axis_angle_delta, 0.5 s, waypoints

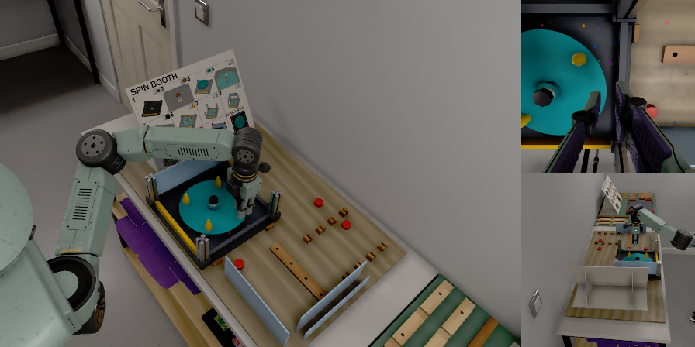R 704 19 127, 0 0 -100, 0 -100 0, 18. Base. Camera 245 -478 1023, 49 47 -74, 76 -64 9

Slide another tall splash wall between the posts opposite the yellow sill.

position: 0.0 0.1 0.0; rotation: 0.35 0.57 -0.74 0.5
base: 0.6 -3.1 -0.1
